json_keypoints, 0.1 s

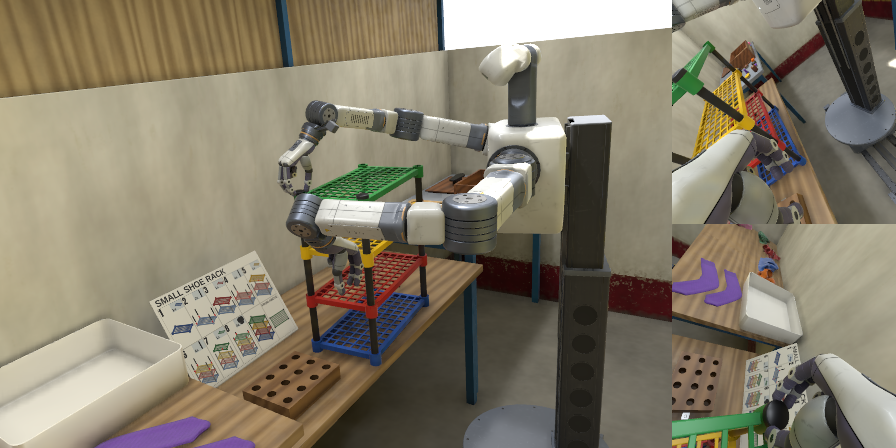R 641 172 514, 0 0 -100, 70 71 0, 26, tips 15 23 124, 24 64 126, 6 64 125, -10 40 63, -21 40 57. L 421 449 361, 0 0 -100, 22 97 0, 34, tips 15 -22 124, 24 -71 125, 6 -71 125, -10 -41 66, -21 -39 59. Base. Camera 50 1474 848, 33 -89 -30, -94 -32 -10
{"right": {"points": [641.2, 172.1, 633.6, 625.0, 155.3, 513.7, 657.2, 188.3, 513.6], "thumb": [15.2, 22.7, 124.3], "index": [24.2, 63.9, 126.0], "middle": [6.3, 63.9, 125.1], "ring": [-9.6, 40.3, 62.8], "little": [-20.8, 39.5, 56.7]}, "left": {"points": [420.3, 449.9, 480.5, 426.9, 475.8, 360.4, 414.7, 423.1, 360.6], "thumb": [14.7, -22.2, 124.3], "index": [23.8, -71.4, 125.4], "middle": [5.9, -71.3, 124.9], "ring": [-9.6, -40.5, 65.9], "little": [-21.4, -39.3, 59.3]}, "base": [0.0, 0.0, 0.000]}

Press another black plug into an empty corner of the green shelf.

{"right": {"points": [640.8, 172.1, 634.0, 629.8, 160.7, 514.0, 651.6, 182.9, 513.9], "thumb": [15.7, 32.7, 122.3], "index": [22.7, 56.3, 124.0], "middle": [6.2, 57.9, 123.1], "ring": [-9.6, 40.4, 60.4], "little": [-20.4, 40.3, 55.2]}, "left": {"points": [420.2, 449.7, 480.4, 426.8, 475.6, 360.3, 414.6, 422.9, 360.5], "thumb": [14.8, -22.3, 124.3], "middle": [5.8, -71.9, 125.0], "ring": [-9.6, -40.6, 65.9], "little": [-21.2, -39.4, 59.3]}}
